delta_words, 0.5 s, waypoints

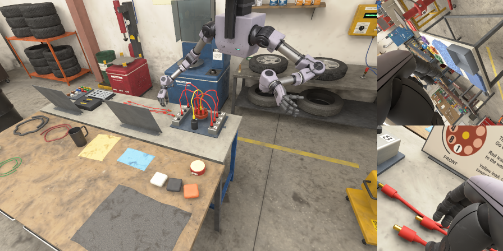R -290 951 1565, 10 99 -11, -43 -6 -90, 30, tips 15 24 124, 22 69 125, 5 70 125, -11 40 66, -27 38 59. L 507 574 845, 85 18 -50, 53 -30 79, 96, tips 15 12 123, 26 -105 124, 5 -106 125, -16 -106 122, -40 -102 103. Base. Camera 1019, -5 61 79, 100 8 0

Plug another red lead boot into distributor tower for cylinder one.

R right 30 down 42 near 14 tipaway 0t500499500i500500500m500501500r500500500l500500500 L right 0 B500501499
